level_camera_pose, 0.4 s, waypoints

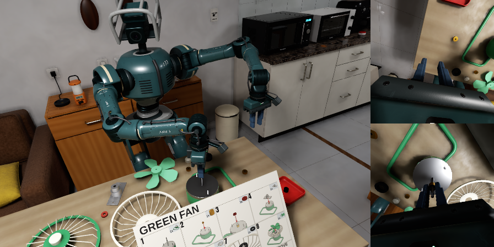R 7 624 668, 0 100 0, -19 0 -98, 16. L 258 562 884, 0 100 0, -88 0 -47, 29. Base. Camera 759, -4 52 85, 100 9 0
R502656417500600500481500402016 L564641471500600500412500453029 B500500500

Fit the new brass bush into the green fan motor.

R502666417500600500481500402000
